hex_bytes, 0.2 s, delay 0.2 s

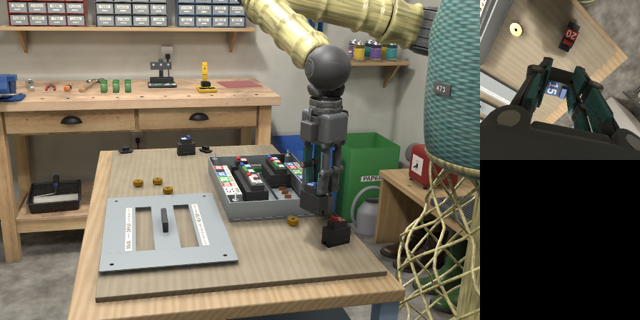R 171 362 991, 0 100 0, 56 0 -83, 33. Base. Camera 528, 1 31 95, 100 -2 0

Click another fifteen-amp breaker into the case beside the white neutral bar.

83A63D7F9800806BECCAC800800800
